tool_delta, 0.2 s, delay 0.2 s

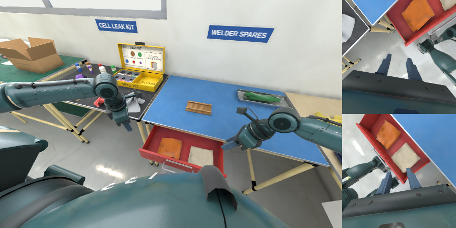R 237 434 244, -41 90 14, 69 21 69, 40. L -191 399 323, 3 100 9, 39 7 -92, 41. Base. Head 17 46. Camera 1344, 0 72 70, 100 0 0

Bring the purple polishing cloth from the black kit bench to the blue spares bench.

R500500500500500500500 L500500500 B500567500
